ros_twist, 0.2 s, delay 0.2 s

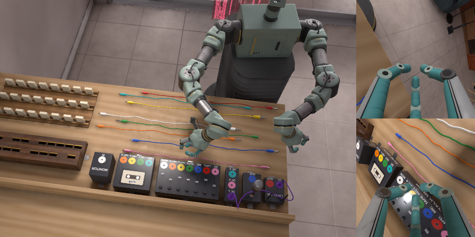R 610 -415 119, -2 -54 -84, 3 84 -54, 22, tips 0 -19 147, 16 10 147, -16 9 147. L 582 106 75, -1 53 -85, -1 85 53, 24, tips 0 20 147, 17 -10 147, -17 -10 147. Base. Camera 1251 -487 1511, -49 3 -87, 3 100 1

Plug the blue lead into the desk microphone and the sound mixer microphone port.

right_twist: {linear: {x: -0.004, y: -0.033, z: -0.012}, angular: {x: 0.04, y: 0.00, z: 0.00}}
right_gripper: {position: 0.022}
right_thumb: {thumb_x: 0.000, thumb_y: 0.000, thumb_z: 0.000}
right_index: {index_x: 0.000, index_y: 0.000, index_z: 0.000}
right_middle: {middle_x: 0.000, middle_y: 0.000, middle_z: 0.000}
left_twist: {linear: {x: -0.004, y: -0.032, z: 0.007}, angular: {x: 0.04, y: 0.00, z: 0.00}}
left_gripper: {position: 0.024}
left_thumb: {thumb_x: 0.000, thumb_y: 0.000, thumb_z: 0.000}
left_index: {index_x: 0.000, index_y: 0.000, index_z: 0.000}
left_middle: {middle_x: 0.000, middle_y: 0.000, middle_z: 0.000}
cmd_vel: {linear: {x: -0.031, y: -0.185}, angular: {z: -0.35}}
